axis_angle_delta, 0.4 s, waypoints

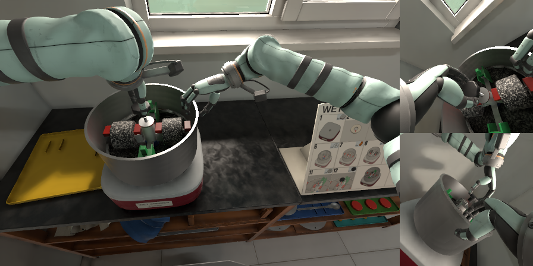R 504 -29 253, -4 37 -93, -10 92 38, 28, tips 13 19 104, 18 60 105, 3 60 105. L 489 102 293, -1 -1 -100, -92 -40 1, 36, tips 13 -15 104, 18 -64 105, 3 -65 105. Base. Camera 156 -8 563, 66 -7 -75, -8 -100 1

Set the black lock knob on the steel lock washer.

right position: 0.0 0.0 0.0; rotation: -0.97 0.23 0.00 0.1; gripper: 2.8; thumb: 0.0 0.0 0.0; index: 0.0 -0.1 0.0; middle: 0.0 0.0 0.0
left position: 0.1 0.0 -1.6; rotation: -1.00 0.08 -0.05 0.4; gripper: 2.2; thumb: 0.1 -1.2 -0.2; index: 0.0 0.8 -0.1; middle: 0.0 0.4 -0.1
base: -0.1 0.0 0.0
